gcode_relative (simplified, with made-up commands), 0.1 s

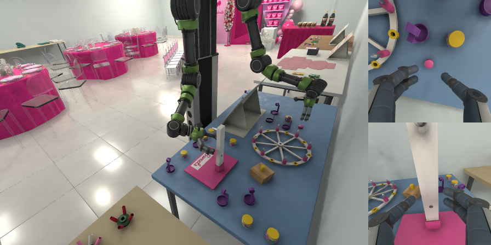R 446 -335 155, 94 24 -25, 25 -97 1, 53, tips 0 -36 145, 12 34 146, -12 34 146. L 513 340 92, 0 0 -100, -49 87 0, 44, tips 0 31 146, 12 -30 146, -12 -30 146. Base. Camera 937 -771 740, -73 41 -55, 53 84 -9

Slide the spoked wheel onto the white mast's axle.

T1 G91 G1 X-8.2 Y3.3 Z-0.8 A-3.7 B1.3 C2.0 S53.6
T2 G91 G1 X0.0 Y0.0 Z0.0 A0.0 B0.0 C0.0 S44.1
